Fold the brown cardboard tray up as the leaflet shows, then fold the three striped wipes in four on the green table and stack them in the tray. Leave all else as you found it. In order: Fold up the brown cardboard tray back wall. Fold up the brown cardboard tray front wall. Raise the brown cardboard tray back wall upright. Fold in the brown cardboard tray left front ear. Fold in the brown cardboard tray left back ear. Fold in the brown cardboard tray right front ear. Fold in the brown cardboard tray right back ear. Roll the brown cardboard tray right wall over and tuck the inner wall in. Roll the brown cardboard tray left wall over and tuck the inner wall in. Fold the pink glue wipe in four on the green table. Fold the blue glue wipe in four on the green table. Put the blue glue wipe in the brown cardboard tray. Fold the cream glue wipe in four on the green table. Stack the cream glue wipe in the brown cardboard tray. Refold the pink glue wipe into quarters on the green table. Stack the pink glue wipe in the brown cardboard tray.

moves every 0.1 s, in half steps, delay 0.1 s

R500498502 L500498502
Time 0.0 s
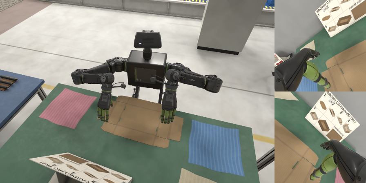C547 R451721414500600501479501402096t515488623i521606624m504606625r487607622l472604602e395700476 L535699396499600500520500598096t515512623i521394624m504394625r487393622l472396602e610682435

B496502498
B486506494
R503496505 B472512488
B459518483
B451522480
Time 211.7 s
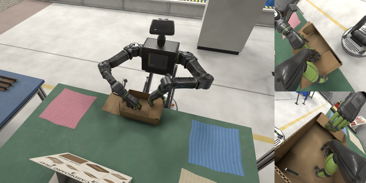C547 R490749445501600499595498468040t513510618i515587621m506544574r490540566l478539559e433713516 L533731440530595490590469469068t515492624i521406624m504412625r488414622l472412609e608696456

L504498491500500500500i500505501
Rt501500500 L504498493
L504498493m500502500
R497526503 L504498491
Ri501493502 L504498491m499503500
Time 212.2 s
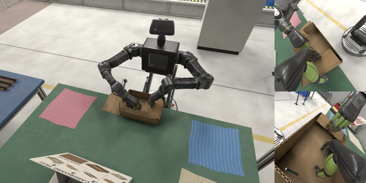C547 R490749445502600499595498468040t513511618i515587621m506544574r490540566l478539559e433713516 L534730438529595490590469469066t515493624i521413625m504410625r487414622l472412609e608696456

Rt502500501 L504498493m499504500
L504498493
Rt502500500 L504498491m500503500
L504498491
Ri500495501 L502498490i500501500m500502501
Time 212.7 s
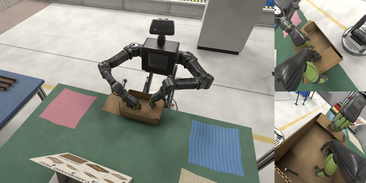C547 R490749445502600498595497468040t514511618i515586622m506544574r490540566l478539559e433713516 L535730436529595490590469469064t515493624i521413625m504413625r487414622l472412609e608696456

L502498492
Ri500495500 L502500492
L501500494m500501500
R495526503t501500500i501496500
hold
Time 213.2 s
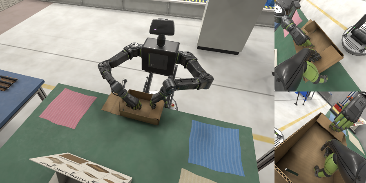C547 R490749445502600498595497468040t514511618i515587621m506544574r490540566l478539559e433713516 L535729434529595490590469469063t515493624i521414625m504414626r487414622l472412609e607696456

hold
L493508503501500504500t500492500i500508500m500509500r500508500l500509500
L487516503502500511500t500495500i500502500m500501500r500506500l500506500
Ri500496501 L489518502503500513500t501481498i500509499m500504499r500506500l500505500
L498516502505500513500t502466492i500517497m500508498r500505500l500504500
L500516500506498511500t504457486i499524495m500513497r500505500
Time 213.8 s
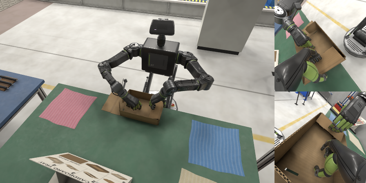C547 R490749445502600499595497468040t514511618i515587621m506544574r490540566l478539559e433713516 L533732434523597491592475469051t515485624i521419625m504420625r487420622l472418609e609698456

L500518500504500511500t503468490i500517497m500509499l500504500
L495524503505502513500t503473492m500506500r500506500l500506500
R493526503 L491530504505502513500t502481495i500502500m500501501
Ri501498502 L491534504506500511500t501488498i500498501m500499501
Ri501499502 L493532503508502512500t501493499i500495502m500496501
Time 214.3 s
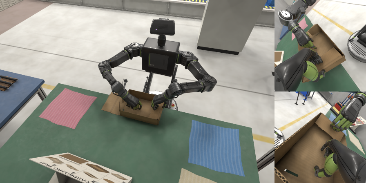C547 R490749445502600498595498468039t514510618i515585620m506544574r490540566l478539559e433713516 L535733434512599495594487469024t515474623i521437622m504432623r487428622l472426609e614703457

R495528503i501500502 L498526502507502514500t501497500i500492502m500496501
L502522498505500513500t501499500i500495501m500496501
R495526503i500501501 L504518499502500509500t500501501i500496501e518512504
L504514499501500504500t500502501i500497501m500498501e514504503
Ri500501501 L507514497t500503501i500497501
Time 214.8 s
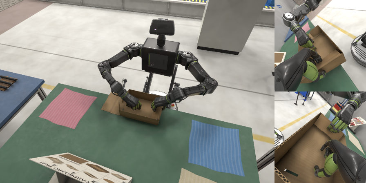C547 R489749445503600498595497467039t514511618i515585621m506544574r490540566l478539559e432713516 L535738434501600499595499468034t515476624i521429624m504426625r488429622l472427609e619708458

Rt500499501 L507512497
L509510496t500503500r500495500l500496500
Ri500501501 L509510496i501500500
Rt499498500 Lr500495499
Lm500501500r500499499
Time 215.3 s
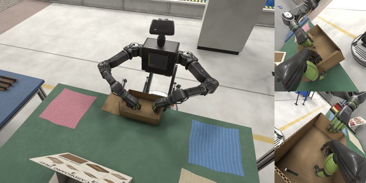C547 R489749445502600499595497468038t515512618i515586621m506544574r490540566l478539559e433713516 L536740433500600499595500468040t515480624i521425625m504425625r487425622l472425609e621709459

Ri500502501 L500500500500500500500
Rt499498500 Lr500501500
Li500502500
hold
Ri500503502 Lm500502500
Lt500498500i500501500m500501500r500502500l500502500
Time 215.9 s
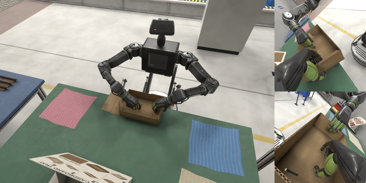C547 R489749445503600499595497468039t514511617i515586621m506544574r490540566l478539559e433714516 L536740433500600499595500468041t515481624i521425625m504425625r487425621l472424609e621709459

Ri500503501 L502502498t500495500i499500500r500504500l500505500
Rt500498501i500504501 L505504497m501500500
Rt501498502 L505506497t500496500m501500500r500504500l500505500
Rt501497502 L505508497t500496500m500501500r500499500l500505500
Rt501496502 L505508497t500496500i501500500m499500500l500505500
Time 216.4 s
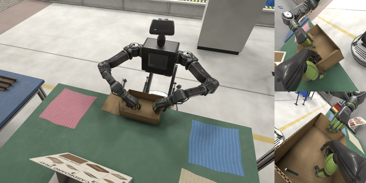C547 R489749445502600498595497468040t514510618i515587622m506544574r490540566l478539559e433713516 L537741433500600499595500468036t515476624i520424625m505425625r487428621l472429609e621709459

R500528502i500504500 L505508497t500496500l500505500
Rt501495501 L505508497t500496500l500505500
L505508497t500496500l501500500
R500526502i500505500 L505508497
Rt502495500 Lt500497500
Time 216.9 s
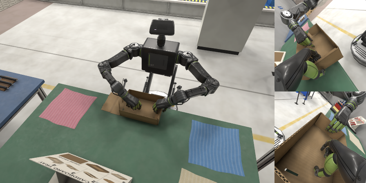C547 R489749445501600499595499468040t514510619i515586621m506544574r490540566l478539559e433713516 L538742433499600499595500468031t515470624i521424625m504424625r487426621l472433609e622710459

Lt500497500l500501500
Rt503495500i500506501 Lt500497500l500501500
Lt500497500
Ri499507501 Lt499497500
Rt503496500 Lt499497500
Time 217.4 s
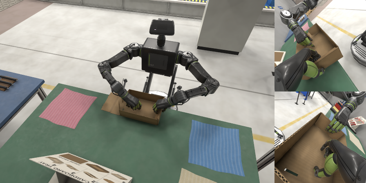C547 R489749445501600499595498468041t514509619i515586621m506544574r490540566l478539559e433713516 L538742433499600499595500468026t516465624i521424625m504424625r487426621l473432609e622710459

Lt500497500
Lt500497500
Rt502498500i499507500 Lt500500499l500496500
Ri499508500 Lt501488495i499507499m501504499r500501500
Rt502499500 Lt503478490i499514497m501507498r500503500
Rt502499500 Lt503473487i499517496m500509497r500504500
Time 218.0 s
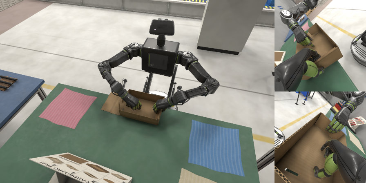C547 R489749445502600499595498468042t515508618i515587621m506544574r490540566l478539559e433713516 L538743433500600499595500468022t515461623i521425625m504425625r487426621l473429609e622710459

R500524502t502500500 Lm500509498r500504499l500501500
Lt503475488r500505499
Rt502500500
Ri499507501 Li500514497m500507498
L500500500502500500500t505467482i500519495m500509497r501505499
L502500498501500504500t505465480i500520495m500510497l500499500
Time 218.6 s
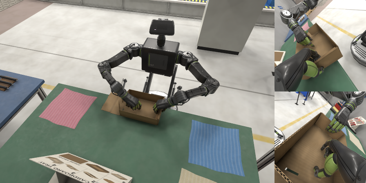C547 R489749445502600499595498468042t515509618i515587620m506544574r490540566l478539559e433713516 L538743433500600499595500468019t515460623i521427625m504427625r487428621l473429609e622710459

L502500498503500507500i499520495
Ri499507501 L502498498503500507500
Rt501500500 L502498498503500507500r500506499l500501500
L502498498503498507500t505467481
L502498498503498507500
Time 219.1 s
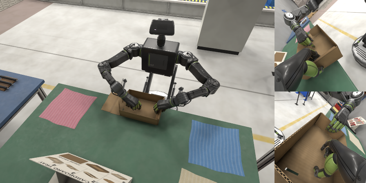C547 R489749445502600499595498468042t515509618i515587621m506544574r490540566l478539559e433713516 L539743433494600502594506468017t515459622i521427625m504427625r488428621l473428609e624712460

L502498498503500507500
L502496498503500507500
L500496500502500509500
L500496500502500509500t505469483i500520494m501510497r500506499l500502500
L500494500505500507500r500506499
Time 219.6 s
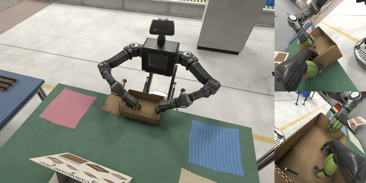C547 R489749445502600499595497468041t515509618i515587621m506544574r490540566l478539559e433713516 L539743432488599504594513468011t515456622i521430625m504429624r488430621l473429609e626714461

Ri499508501 L498494500503498507500r501506499
Lt504471483i499516495m500507498l500502500
L495492503500500502500r500503500
hold
Ri499509501 Lr500504499l500502499
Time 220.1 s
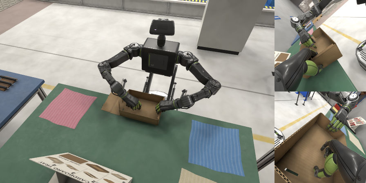C547 R489749445503600499595497468041t515509618i515586621m506544574r490540566l478539559e433713516 L540743432484599506593517469004t515453621i521435624m504434623r487433621l473432610e627716461

Li499516494r500505499
hold
Rt500499501
Rt500498502i499510500
Lt504471483
Rt499496502 Lr501505499
Rt499496502 L493496503500500498500
L493502503497500495500
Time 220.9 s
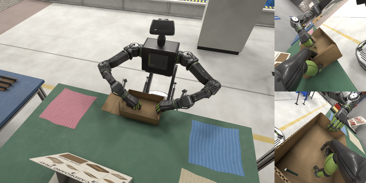C547 R489749445501600499595498468042t516509619i515588621m506544574r490540566l478539559e433713516 L540743432484599506593517468004t515453622i521435624m504434623r487434621l473432609e627715461

L491508502496500491500
Ri500504500 L491510502496500489500t504472484r500505498
Rt498497500 L493512503498500489500m500507498
Rt499497500i501503499 L493514503498500489500
Ri501502499 L493516503497500487500
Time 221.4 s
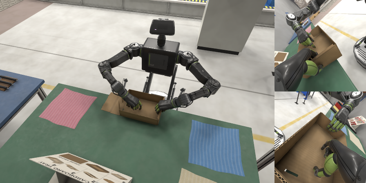C547 R490749445500600499595499467044t515508620i514591621m506544574r490540566l478539559e433713515 L540743432491600502594509468003t515453622i521435624m504434623r487435621l473433609e625714460

Ri501501500 L493516503497500487500
L493516503497500487500
Ri501500501 L493516503497500485500
Ri502499501
Rt500499500i502498501 L496518501
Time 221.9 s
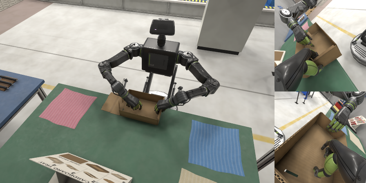C547 R490749445500600499595500467045t515508619i514591620m506544574r490540566l478539559e433713515 L539743432501600499595499468003t515454622i521436624m504435623r487435620l473433609e623711459

L496518501501500496500
Ri502497501
Ri502496501 L496516501
hold
Rt499500500i502495501
R495526503t499501500i502494501
hold
Rt499502500i502493501
Ri502492501
R495520503t499503500 Lt502485493i500507498m500503499r500502499
R495510503i502491501 L493514503t500499500i500501500m500501500r500501500
R495496503t498503500i502490501 L491512502t500502500i500498500m500498500r500498500l500498500
R493482503t499500500i502490501 L491510502t500504500i500496500m500495500r500495500l500495500
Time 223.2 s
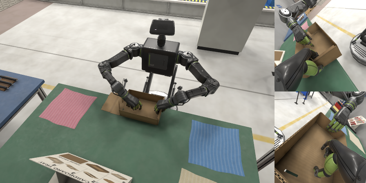C547 R490749445501600499594499467042t515510619i515590621m506544574r490540566l478539559e433713516 L539743432501600499595499468005t515455622i521435624m504435623r487435620l473433609e622711459

R495470503t501497501 L495502503t500517501i500488501m500488501r500492501l500489500
R499464506t501496502i499503500 L496494507t500537500i500473501m500479502r500482502l499479501
R501464506i498506499 L499484506t500540501i500471501m500473502r500476501l500479499
R499464504 L499470504t500527500i500483500m500483501r500481500l500488499
R498464502 L500462502i500498500m500494500l500495498
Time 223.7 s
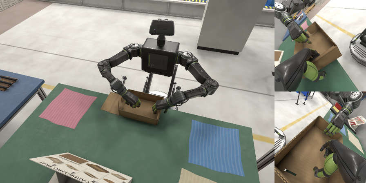C547 R488743445500600500595500468042t515507620i516584622m506544574r490540566l478539559e433710515 L538743433502600499595497468060t515487624i521410626m504414625r487417622l472411609e621711459

R496466501 L500460502
R498466502i500501500 L500460500
R499466504 L500460502
R497466503e502476498 L500460502
R497466503 L500460502
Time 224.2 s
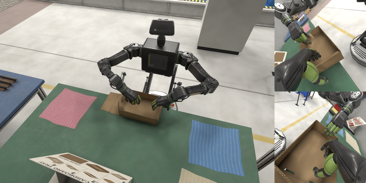C547 R488734445500600500595500468044t515506621i515587621m506544574r490540566l478539559e434706514 L538733433502600499595498468076t515499624i521408626m504407625r487407622l472406607e620706458

R497466503 L500460502
R497466503 L500462502
R500472502 L500470502
L502484502
hold
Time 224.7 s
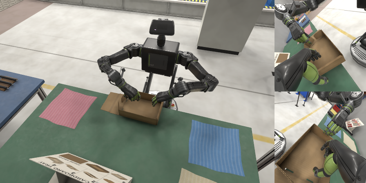C547 R487725446500600500595500468044t515506621i515587621m506544574r490540566l478539559e434701514 L537723433502600499595498468076t515499624i521408626m504407625r487407622l472406607e617702458

R500498502
hold
R500498502
hold
L501498504
R500500502
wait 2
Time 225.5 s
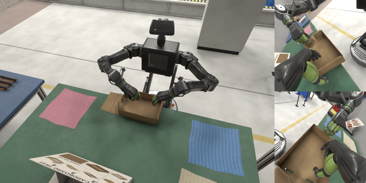C547 R487725446500600500595500468044t515506621i515587621m506544574r490540566l478539559e435700514 L538723433502600499595497468076t515499624i521408626m504407625r487407622l472406607e618702458

R500498502
Lt500496500i500504500m500504500r500504500l500503501
R495498503500508500500 L495498503t500489501m500502500
R489498506500516500500 L489498504t500497500m500503500
R482498506500526500500 L480498506t500489500i500505500m500503500
R476498505500532500500 L476500507t500503500i500501500m500502500l501502501
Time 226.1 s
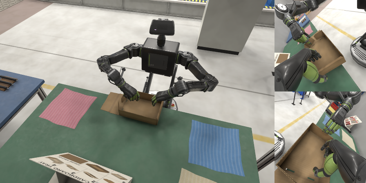C547 R486725446500600501592500460044t515506621i515587621m506544574r490540566l478539559e433701516 L536723433502600499595498468066t515492625i521412626m504410626r487411622l472409608e617702458

R476498507500534500500 L474500507i500499500e480496496
R476500507498536500500 L474500507500500502500i500498500l500501500e482494496
R476500507498536500500 L474498507l500499500
R476498507500534500500e482488527 L476498507
R476498507500536500500e484484525 L476500507
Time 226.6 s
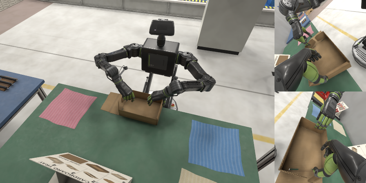C547 R479725447500600500574500432044t515506621i515587621m506544574r490540566l478539559e427700524 L529723435502600499595498468067t515494625i521412626m504412626r487411622l473412609e612701457

R476498507500536500500 L474500507502500502500
R476500507500534500500 L476502505
R476500505500536502500 L476504505
R478498506500536502500 L479508504
R478498508500536500500 L481512502
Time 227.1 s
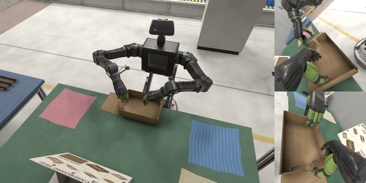C547 R472726449500600500547500412044t515506621i515587621m506544574r490540566l478539559e423698531 L522725436501600500595499468067t515494625i521412626m504412626r487411622l473410609e607701456

R476498507500534500500 L483514502
R476498505500534500500 L483516502
R476498505500536500500 L485518501
R476500505500536502500 L487518501
R478498508500536502500e498486510 L493520503
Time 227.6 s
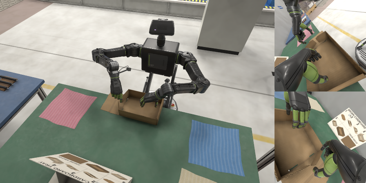C547 R465726450501600500515500401044t515506621i515587621m506544574r490540566l478539559e421696535 L517729436501600500595499468067t515494625i521412626m504412626r487411622l473410609e603703455

R480498506500534500500 L498522502
R480500506500534500500 L502524500
R483500504500534502500 L502524500
R489500502500536502500 L502524502
R498502500500536500500 L502524502
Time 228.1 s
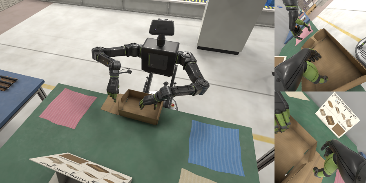C547 R459726451500600500482500402044t515506621i515587621m506544574r490540566l478539559e420694537 L516736436501600500595499468067t515494625i521412626m504412626r487411622l473410609e603706455

R502502498500536500500 L502526500e504508499
R502502498500534500500 L502524500
R502502498500534502500 L502522502
R500502498500534502500 L502524502
R502502498500528500500 L502520502
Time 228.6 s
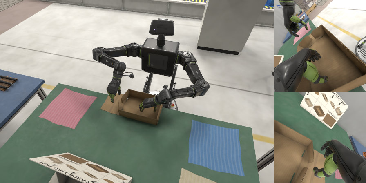C547 R459728450500600500451500413044t515506621i515587621m506544574r490540566l478539559e423692532 L516743436501600500595499468067t515494625i521412626m504412626r487411622l473410609e604709455

R502500498500520500500 L502512502
R502500500 L502506502
R500498502500504500500
Re502492500
hold
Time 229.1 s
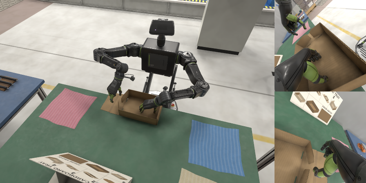C547 R459728450500600500440500420044t515506621i515587621m506544574r490540566l478539559e425691528 L516746436501600500595499468067t515494625i521412626m504412626r487411622l473410609e605711455

hold
hold
hold
R504498501
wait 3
L500500502
L500506500
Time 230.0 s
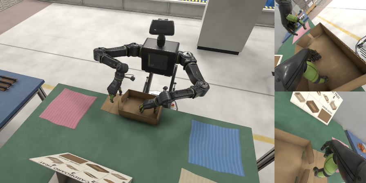C547 R460728450500600500440500420044t515506621i515587621m506544574r490540566l478539559e426690528 L516746436501600500595499468067t515494625i521412626m504412626r487411622l473410609e605711455

L502512500
L502512502
L503516503
L504520501
L504522501m500498501
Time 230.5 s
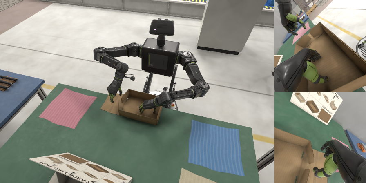C547 R460728450500600500440500420044t515506621i515587621m506544574r490540566l478539559e426690528 L516747436499600500595500468067t515495625i521412625m504413625r487411622l473410609e605712455

L504524501i500499500
L504526501m501498501
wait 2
Lm500497501
hold
Li499498500
hold
R502500502502496500500 Lt501500500m501496501
R500502508502492500500
R501504515500486500500
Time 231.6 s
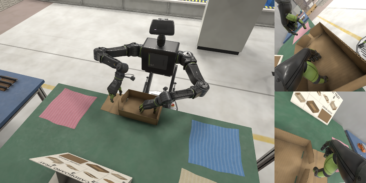C547 R460728450500600500441500419044t515506621i515587621m506544574r490540566l478539559e426690528 L516747436499600499595500468067t515495624i521412625m504413625r487411622l473410609e605713455

R502506521500480500500
R503508523500478500500
R504510521500478500500 Li499498500
R503514515500484500500 Lm501496502
R503520507500490500500
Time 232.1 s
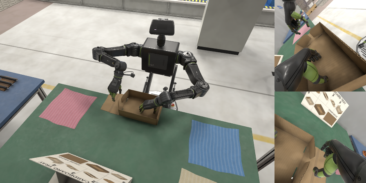C547 R460730455500600500456500410044t515506621i515587621m506544574r490540566l478539559e421693535 L516747436499600499595501468067t515495624i521412625m504412625r487411622l473410609e605713455

R502526502 Lm500495502
R502528500502496500500
R504522501
R502516500500498500500
R500510498
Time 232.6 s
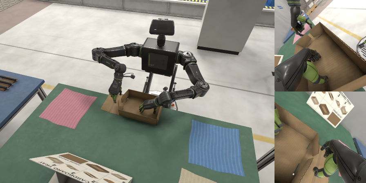C547 R461736457500600501461501408044t515506621i515587621m506544574r490540566l478539559e420696536 L516747436499600499595501468068t515495624i520411625m504413625r487411622l473410609e605713455

R500504498 Li501500500m500494502
Li501501500
Lt500499500m500493502
hold
hold
Li500501500
R500500498 Lm500493501
Lm499492501
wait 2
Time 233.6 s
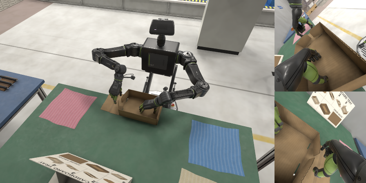C547 R461738456500600501461500408044t515506621i515587621m506544574r490540566l478539559e420697536 L516747436499600499595501468068t515495624i521411625m504412625r487411622l473410609e605713455

R507498495500498500500
R516498493
R526500491500496500500
R533500489500494500500 Li500501500m500492502
R537498488500494500500e516490475
R537498488498494500500
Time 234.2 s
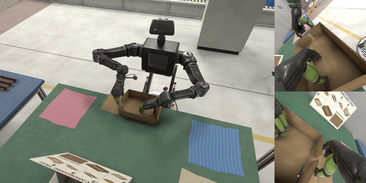C547 R466738455500600501464500407044t514506621i515587621m506544574r490540566l478539559e422696533 L516747436499600499595501468068t515495624i521411625m504412625r487411622l473410609e605713455

R531498490498494500500
R520500494 Li500501500m499491502
R511500496 Li500501500
Ri501500500 Lt500500501
Rt500500499
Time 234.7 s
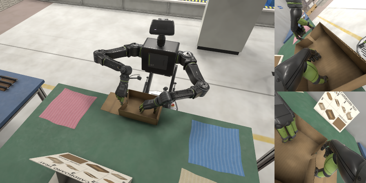C547 R473738452500600500468500405044t514506621i515588621m506544574r490540566l478539559e425695528 L516747436499600499595501468068t515494624i521412625m504412625r487411622l473410609e605713455

hold
Li500499500
Rt501499502i500502504
R502498498t501488505i501514504 Lt501501500
R507498497t501482503i501517502
R511500496t501482500i502510500 Lt501500500i500502500m500497501
